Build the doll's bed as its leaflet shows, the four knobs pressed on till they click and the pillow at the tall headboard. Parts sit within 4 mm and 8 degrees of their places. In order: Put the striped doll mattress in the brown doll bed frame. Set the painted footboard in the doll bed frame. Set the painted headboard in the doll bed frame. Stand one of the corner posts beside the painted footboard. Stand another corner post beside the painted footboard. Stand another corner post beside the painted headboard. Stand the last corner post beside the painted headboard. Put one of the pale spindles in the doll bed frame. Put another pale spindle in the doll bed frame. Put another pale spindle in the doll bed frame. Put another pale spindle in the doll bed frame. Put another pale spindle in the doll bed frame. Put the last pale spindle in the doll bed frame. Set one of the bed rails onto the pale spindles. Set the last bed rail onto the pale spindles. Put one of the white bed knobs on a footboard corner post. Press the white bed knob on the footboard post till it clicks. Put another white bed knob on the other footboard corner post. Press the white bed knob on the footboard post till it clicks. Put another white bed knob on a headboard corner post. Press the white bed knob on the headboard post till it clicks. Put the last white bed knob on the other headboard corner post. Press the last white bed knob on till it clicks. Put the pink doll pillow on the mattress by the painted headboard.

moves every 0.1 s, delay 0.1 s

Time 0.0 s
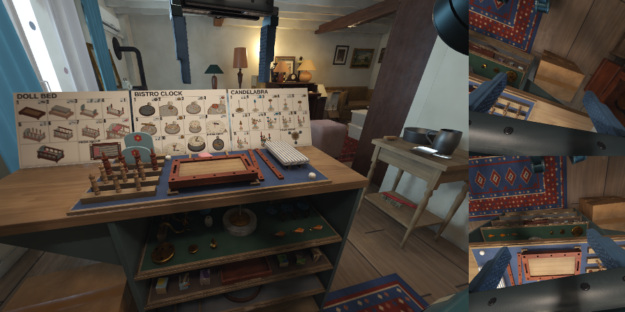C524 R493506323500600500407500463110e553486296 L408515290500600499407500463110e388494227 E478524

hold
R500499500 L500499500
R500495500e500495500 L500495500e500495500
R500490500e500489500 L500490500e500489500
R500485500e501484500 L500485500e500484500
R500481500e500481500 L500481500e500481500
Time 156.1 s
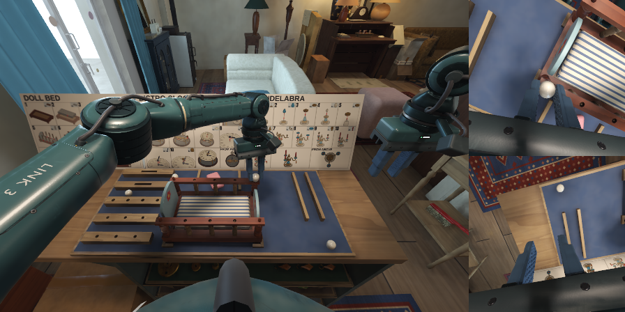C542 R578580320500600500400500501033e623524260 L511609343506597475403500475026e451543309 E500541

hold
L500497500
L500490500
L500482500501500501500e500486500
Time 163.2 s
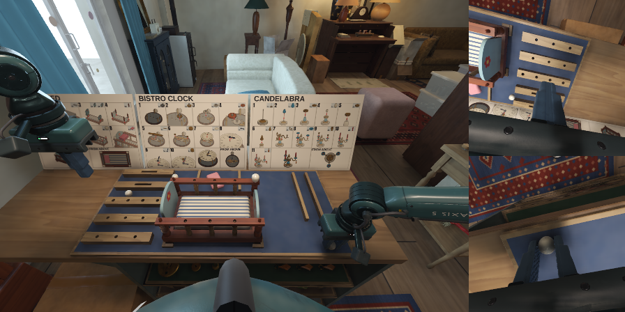C542 R563638305500600501400500500022e619545271 L413580320500600500400500500000e367528260 E500541

R497473500
R487464501
R475462502
R463466503499500500500
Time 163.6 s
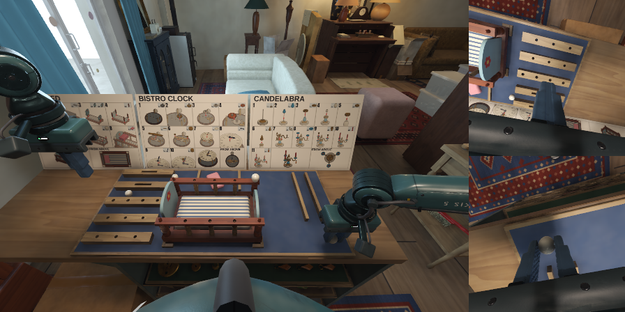C542 R560626305500600501400500500022e620542270 L413580320500600500400500500000e367528260 E500541

R456472503e477487533
R453476504e472485536
R452477504e469486535
R452477504500500501500e466487532
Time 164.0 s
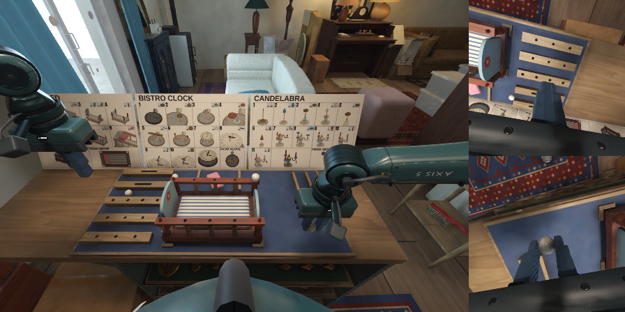C542 R541614306500600500400500500022e611536283 L413580320500600500400500500000e367528260 E500541

R452477503
R452478503
R454482503
R463492503
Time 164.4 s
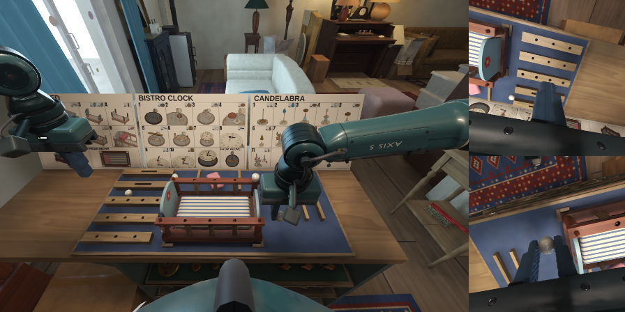C542 R520604308500600500400500500022e595531296 L413579320500600500400500500000e367528260 E500541

R475501502
R487504501
hold
R500500500
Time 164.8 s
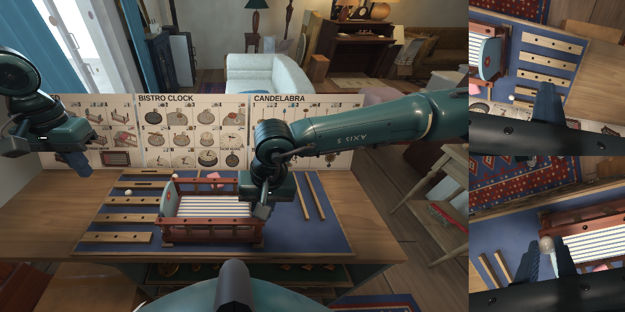C542 R511604309500600500400500500022e584531302 L413579320500600500400500500000e367528260 E500541

hold
hold
R501501500500499500500
R501503500
R501505500
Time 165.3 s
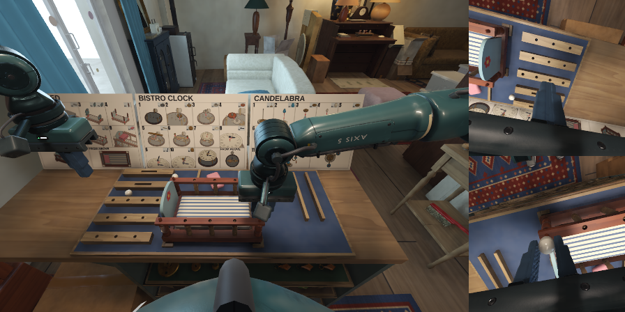C542 R511604309499600500400499499022e584531302 L413579320500600500400500500000e367528260 E500541

R500506501
R500506501
R500505500
R500505499
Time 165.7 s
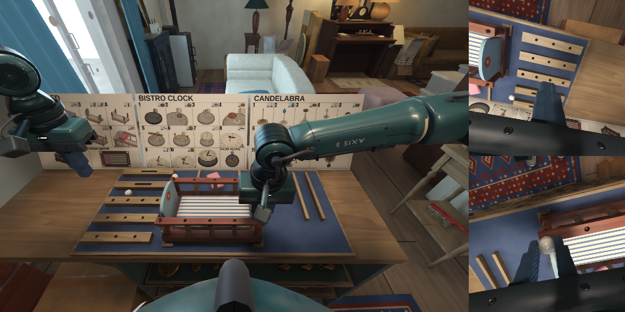C542 R511607309499600500400499499022e584532302 L413579320500600500400500500000e367528260 E500541

R500506499
R500506500
R500506501
R500505500
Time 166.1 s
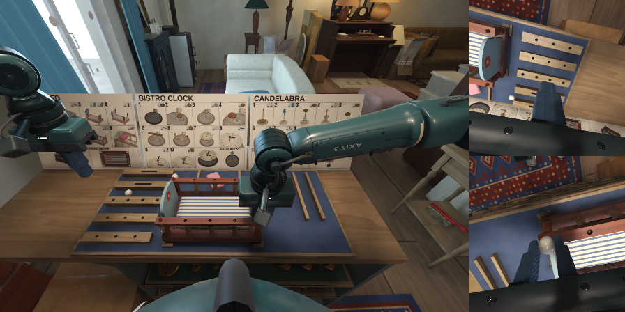C542 R512609309500600500400500499022e584534303 L413579320500600500400500500000e367528260 E500541

R500507500
hold
hold
hold
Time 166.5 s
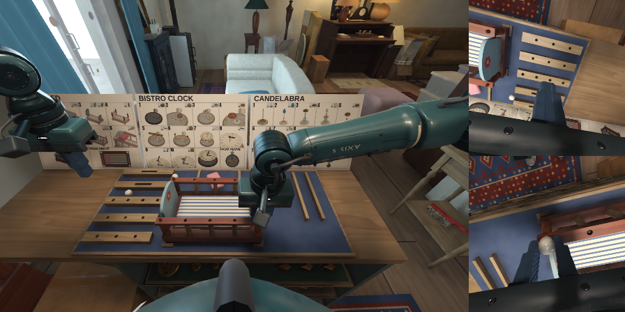C542 R511609309499600500400499499022e584534303 L413580320500600500400500500000e367528261 E500541

R501503499e499496500
R501501499499500499513e500495500
Re498499501
R500499500500500500500
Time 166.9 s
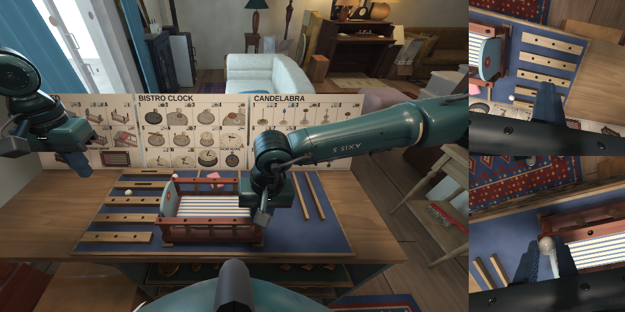C542 R512609309500600500400500499028e583533303 L413579320500600500400500500000e367528260 E500541

hold
R500499500
R500494500
R500488500
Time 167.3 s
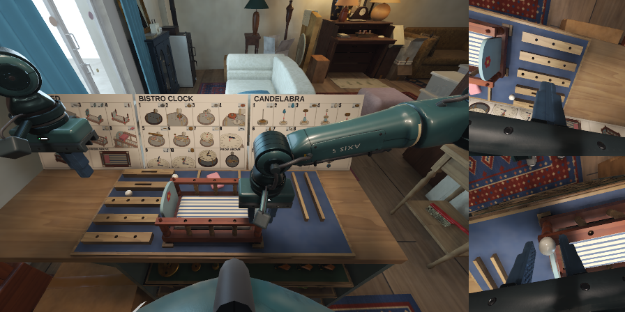C542 R511610309500600500400500499035e583533303 L413580320500600500400500500000e367528260 E500541

R500487500500499500500
R500489500
R500493500
hold
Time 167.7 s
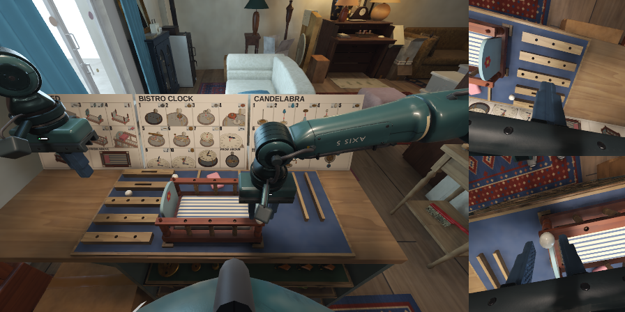C542 R512604309500600500400500498035e584530302 L413580320500600500400500500000e367528260 E500541

hold
R500500500500500500465
hold
hold
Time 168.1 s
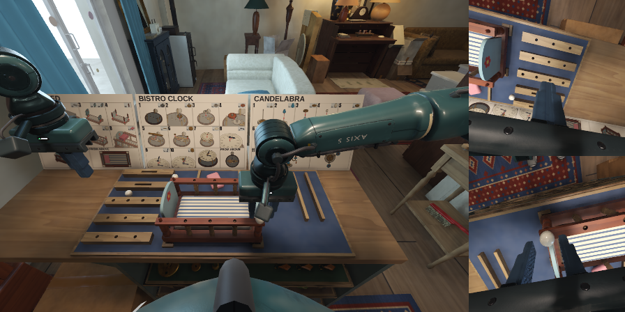C542 R512604309500600500400500498026e584530302 L413580320500600500400500500000e367528260 E500541

hold
hold
hold
R500501500
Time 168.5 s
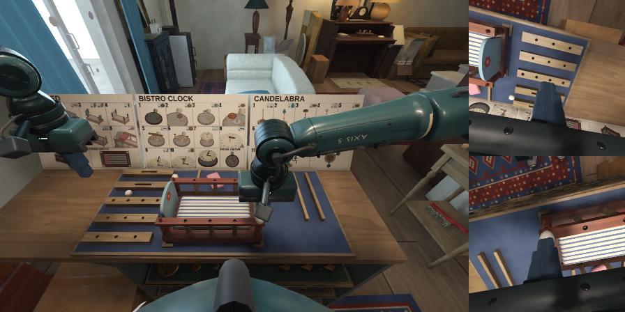C542 R512604309500600500400500498000e584530302 L413580320500600500400500500000e367528260 E500541

R500503500
R500505500
R500505500
R500505500
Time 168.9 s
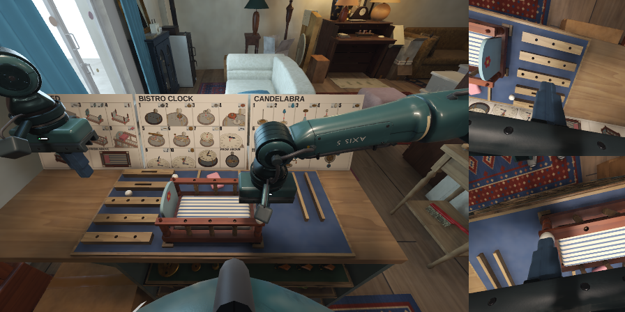C542 R511605309500600500400500498000e584531302 L413580320500600500400500500000e367528260 E500541

R500507500
R501509500
R501509500
hold
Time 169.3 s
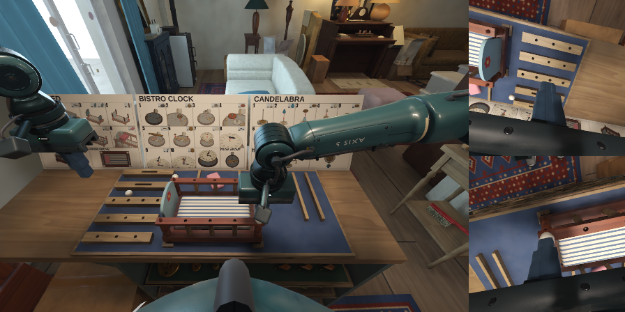C542 R511606309499600501400499498000e584532303 L413580320500600500400500500000e367528261 E500541

hold
R502495500 L504508509500497500535
R504481500 L508517519500495500500
R514468503 L513524527500493500500
R527464504 L516529531500491500500
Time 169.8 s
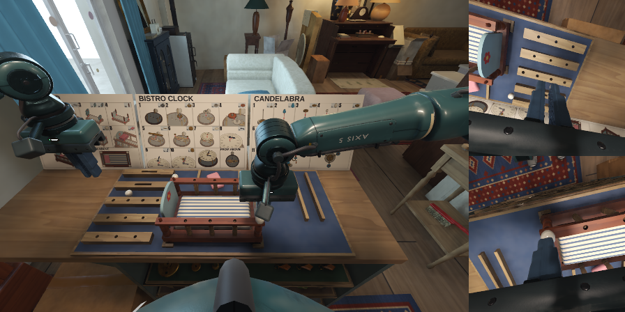C542 R512602309500600500400500498000e585530302 L414583323500600500400500497012e368527264 E500541

R539472506 L518532533500490500500
R547481508e540494471 L518532535500490500500e523502534
R551486508e539498467 L517532535501490500500e524504533
R551487508500501499500e537502466 L517532534501489500500e526508532
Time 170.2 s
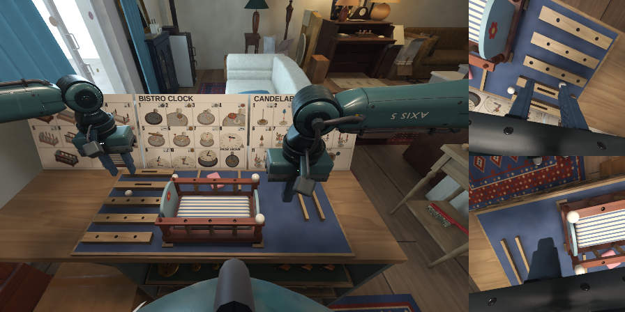C542 R530589312499600500400499498000e604525288 L422598339500600499402500481035e380528282 E500541

R551487508e533504466 L517533534501489500500
R551487508e529505466 L517533535500490500500
R551487508499501500500e525506467 L517533535500490500500
R551487508 L517532534501490500500
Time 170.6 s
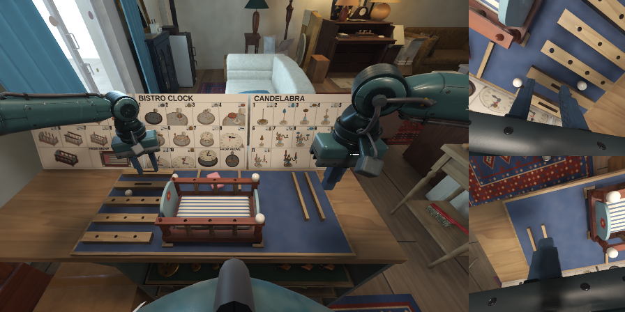C542 R550584315500600500400500499000e614526276 L429611352499600499405499467035e390533293 E500541

R550487508 L517532533501490500500
R547489508 L516532531501491500500
R537497506 L512528523501493500500
R525504504500501499500 L506522514501496500500
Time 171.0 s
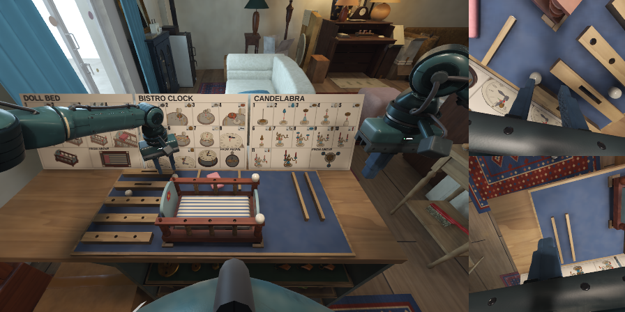C542 R573578319499600500400499500000e623531262 L436626367499600499412499453035e409546304 E500541

R513504502 L502512507
hold
hold
hold
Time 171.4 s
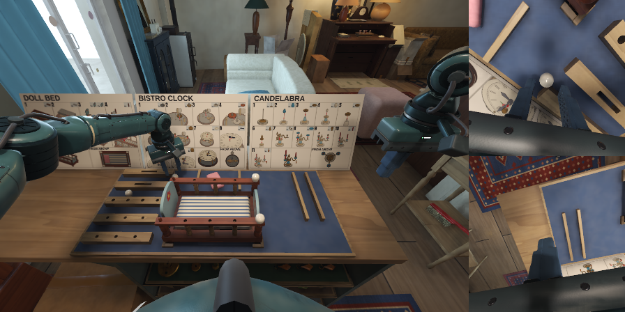C542 R578580319500600500400500500000e624532261 L437631370499600500413499451035e411548305 E500541

L500510500
L500519501500499500500
L500520500
L500514500
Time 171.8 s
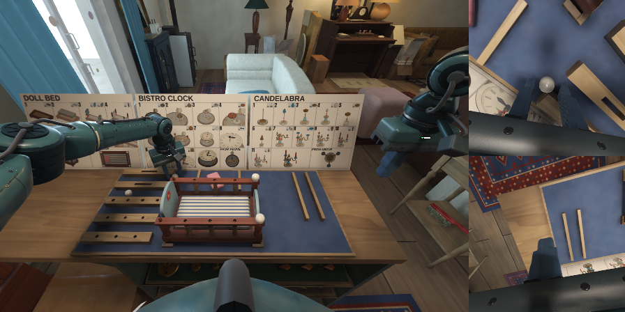C542 R578580319500600500400500500000e624532261 L438636370499600500413499450035e412551305 E500541

L500508500
hold
hold
L500500500500500500465
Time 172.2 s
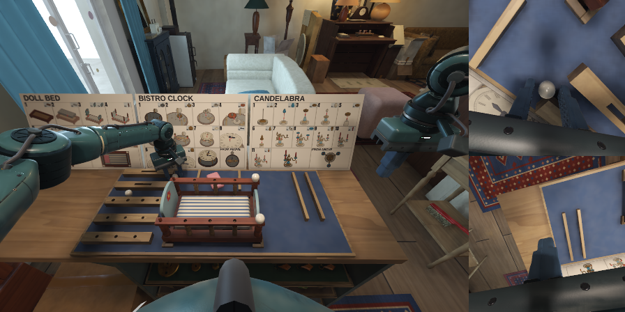C542 R578580319500600500400500500000e624532261 L437639370499600500413499450035e414554305 E500541

hold
hold
hold
hold
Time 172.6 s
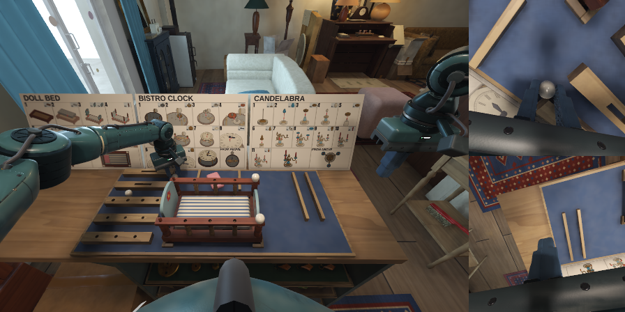C542 R578580319500600500400500500000e624532261 L437639370499600500413499450022e414554305 E500541

hold
L500488499e497488501
L501475498
L504464492
L507459484499501500500
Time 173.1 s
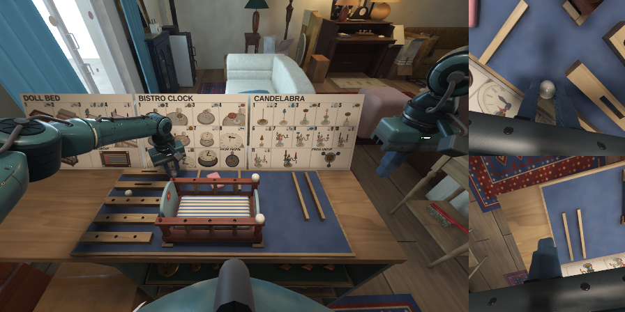C542 R578580319500600500400500500000e624532261 L438632369499600500413499450022e412549305 E500541

L509459477
L511462472500501500500
L513464469e481473488
L513465468499501500500e485473488
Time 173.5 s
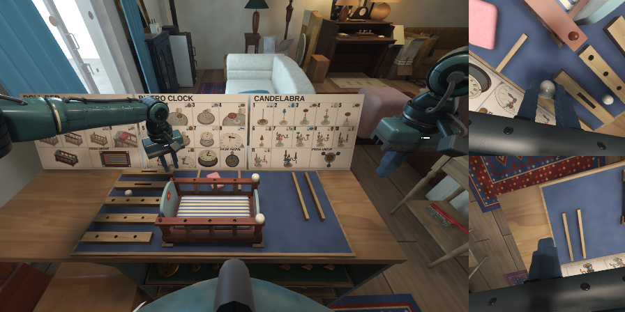C542 R578580319500600500400500500000e624532261 L443612357499600501413500452022e400534300 E500541

L513468467e486476487
L513473468
L510490476
L506506488499501499500
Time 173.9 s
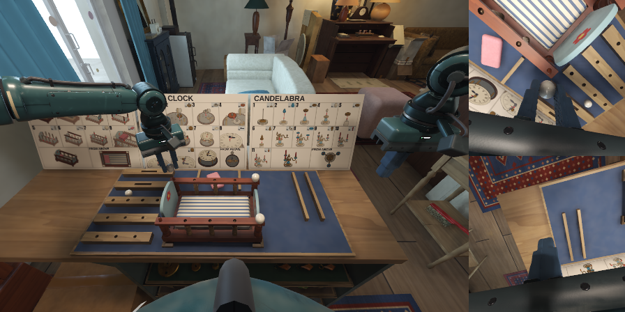C542 R578580319500600500400500500000e624532261 L448602345499600500412499452022e396527296 E500541

L502510496
L500504499500500500500
hold
hold
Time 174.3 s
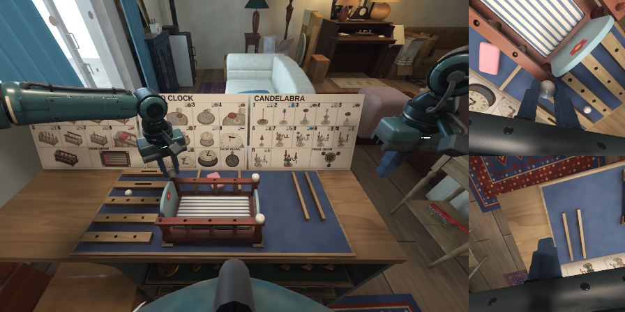C542 R578580319500600500400500500000e624532261 L449604343500600499412499453022e395528296 E500541

hold
L500501501
L501503501
L501505501
L500505500
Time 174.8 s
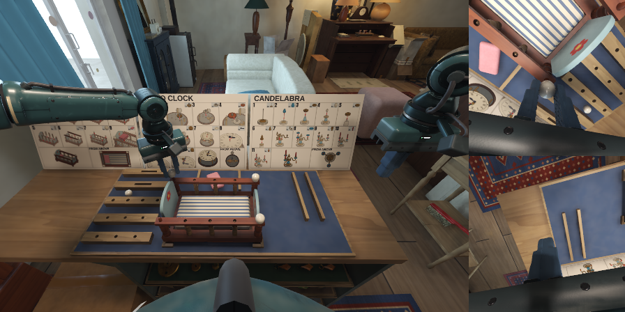C542 R578579319500600500400500500000e624532261 L449605343500600500412499453022e395528296 E500541

L500505500
L500506500
L500506500
L500505500
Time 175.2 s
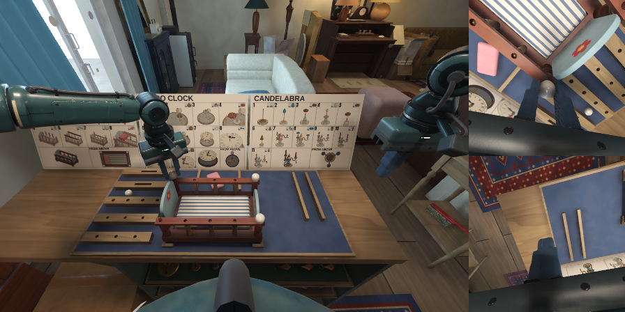C542 R578580319500600500400500500000e624532261 L449608344500600499412499453022e396529296 E500541

L500505500
L500506500
L500506500
L500506500
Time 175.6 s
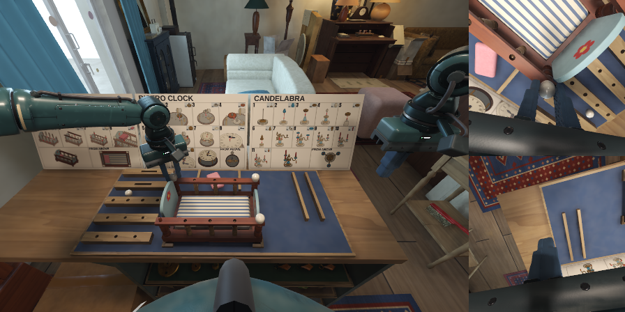C542 R578580319500600500400500500000e624532261 L449610344500600500412499453022e396530297 E500541

hold
hold
L499503499
L499501499500500500513
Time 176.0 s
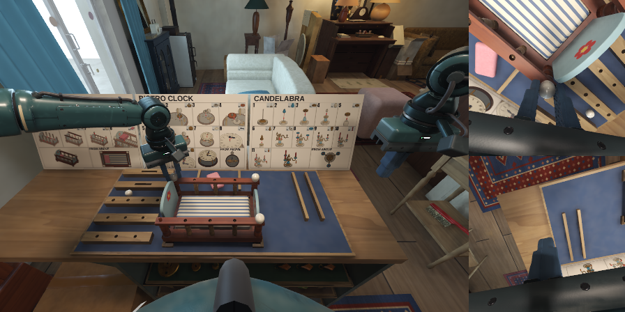C542 R578580319500600500400500500000e624532261 L449610344500600500412500452022e396530297 E500541

L500500500
hold
hold
L500499500
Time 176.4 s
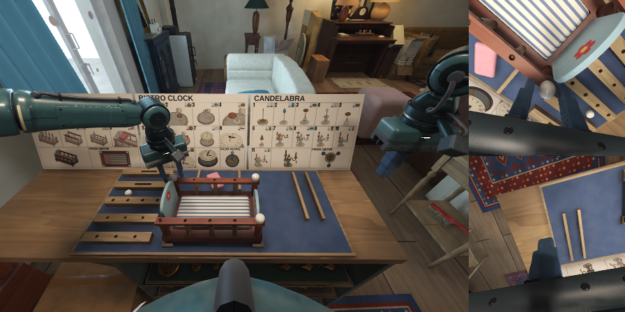C542 R578579319500600500400500500000e624532261 L449610344499600500412500452035e396530297 E500541

L500494500
L500489499
L500487499e500491498
L499489500500501500500
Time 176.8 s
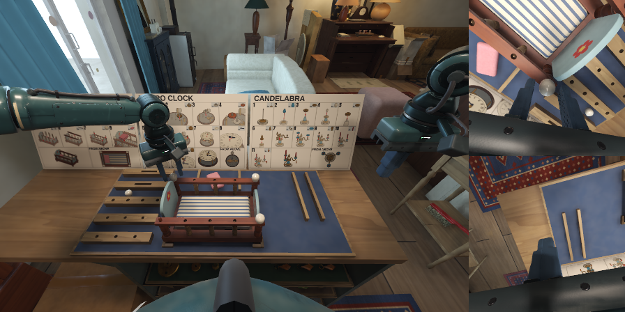C542 R578579319500600500400500500000e624532261 L449607343500600500412500453035e395529296 E500541

L500494500
L500498500
hold
L500500500500500500465
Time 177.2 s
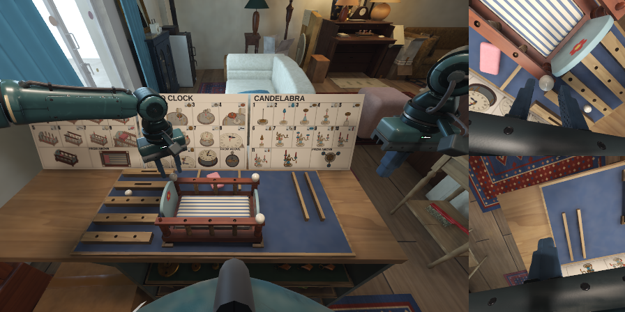C542 R578579319500600500400500500000e624532261 L449604343500600500412500453035e395527296 E500541

hold
hold
hold
hold
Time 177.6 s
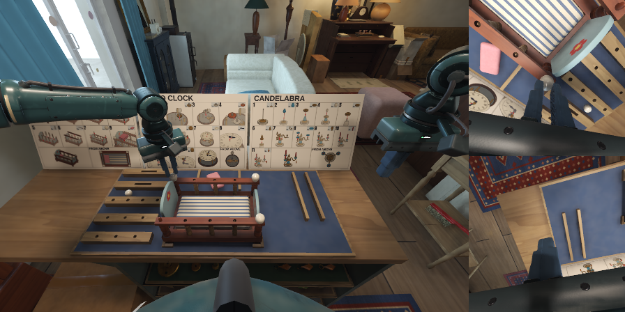C542 R578579319500600500400500500000e624532261 L449604343500600500412500453003e395527296 E500541

hold
L500501500
L500503500
L500505501
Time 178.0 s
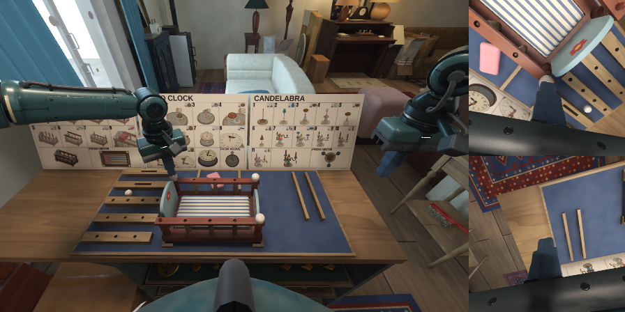C542 R578579319500600500400500500000e624532261 L449605343500600500412500453000e395527296 E500541

L500506501
L500506500
L500508499
L499509499
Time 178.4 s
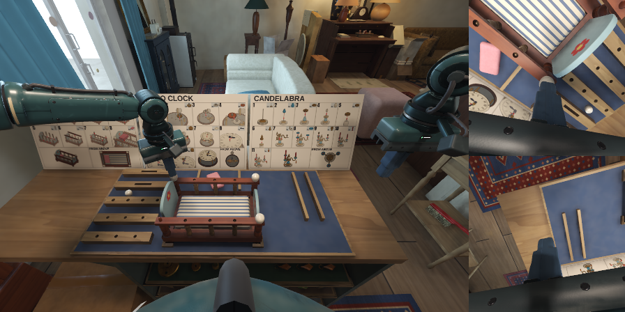C542 R578579319500600500400500500000e624532261 L449605344500600501412500453000e395528296 E500541

L499509499
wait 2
L498497499
L495486499499501500535
L482482503500505500500
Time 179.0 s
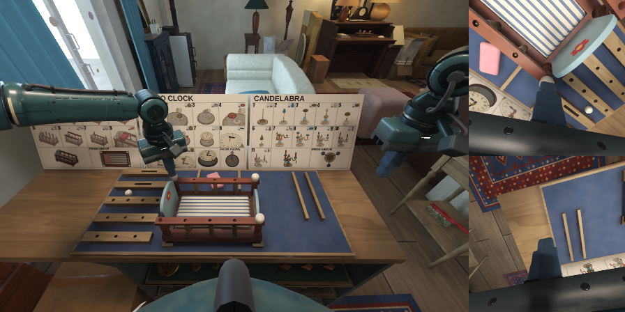C542 R578580319500600500400500500000e624532261 L448605343499600500412499453000e395528296 E500541

L466490505500510500500
L457506506500513500500e481504486
L455519507500513500500
L457526507500513500500
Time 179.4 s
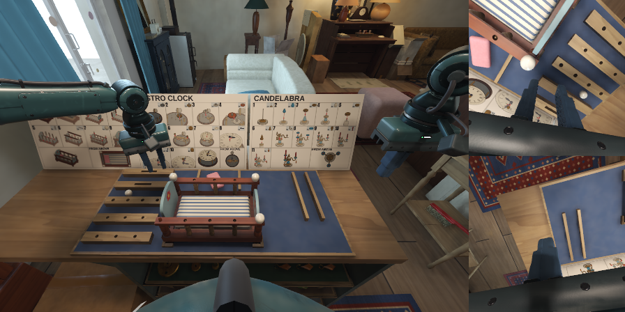C542 R578579319500600500400500500000e624532261 L434603346500600500405500467035e387529289 E500541

L458530506500512500500
L459532505500512501500
L460532506500512501500
L461532506500512500500e496514498
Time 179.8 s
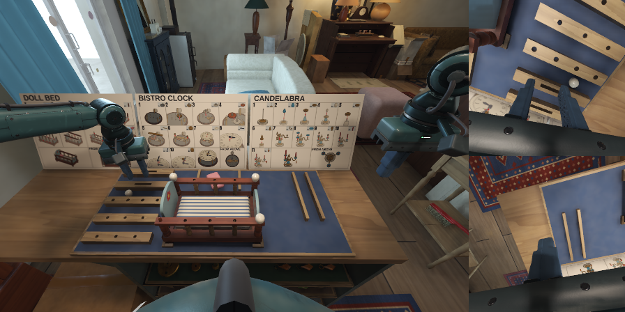C542 R578579319500600500400500500000e624532261 L418614348500600500401500483035e382535286 E500541

L463532505500511500500
L473528504500508500500
L485522502500505500500
L494512501
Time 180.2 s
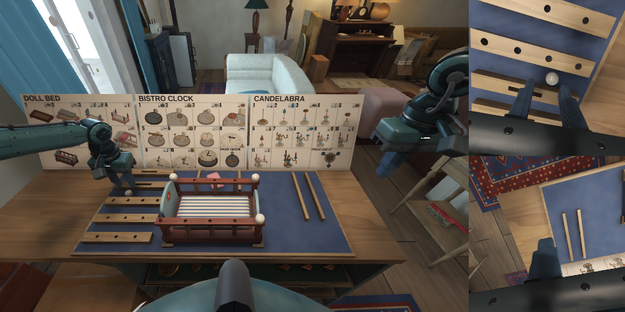C542 R578580319500600500400500500000e624532261 L403628350500600499400500499035e381542286 E500541

hold
hold
hold
L500509501
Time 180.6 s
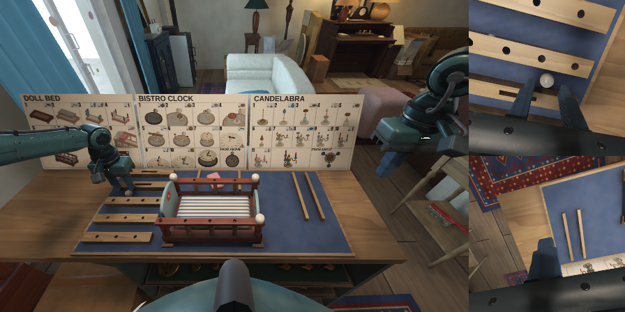C542 R578580319500600500400500500000e624532261 L401631350500600499400500501035e381543286 E500541

L500519501501500500500
L501520500
L501514500
L500507500
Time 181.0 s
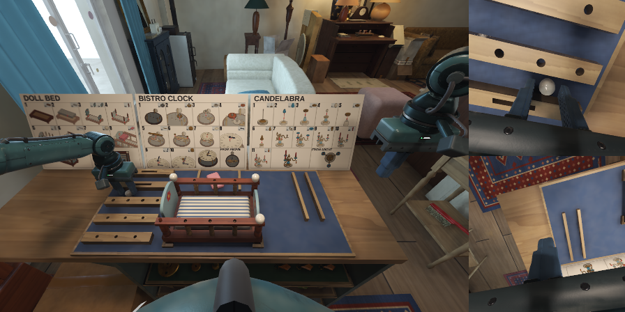C542 R578580319500600500400500500000e624532261 L401638350500600500400500501035e383547287 E500541

hold
hold
L500500500500500500465
hold
hold
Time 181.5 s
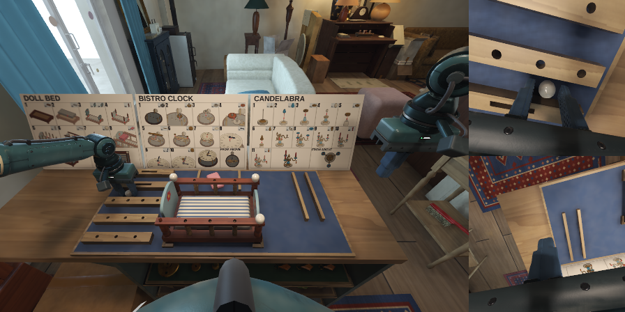C542 R578580319500600500400500500000e624532261 L401639350500600500400500501031e383548287 E500541

hold
hold
hold
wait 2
L501487499
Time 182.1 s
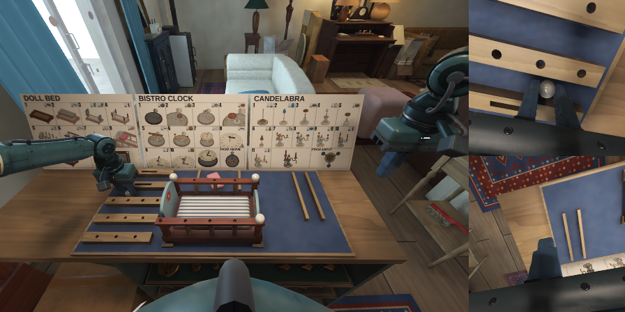C542 R578580319500600500400500500000e624532261 L401639350500600500400500501022e383548287 E500541

L504473497e494483495
L512464490
L521463481
L529467474
